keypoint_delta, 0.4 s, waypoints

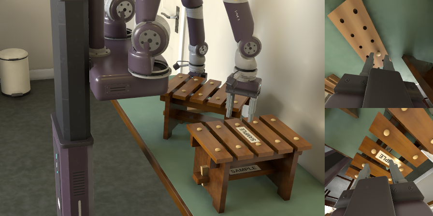R 267 589 1250, 0 100 0, 91 0 -42, 56. L 177 774 1803, 0 100 -1, -35 0 -94, 30. Base. Camera 842, 2 42 91, 100 -5 0

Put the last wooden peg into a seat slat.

R500500500501500500501500500 L501526501 B500500500
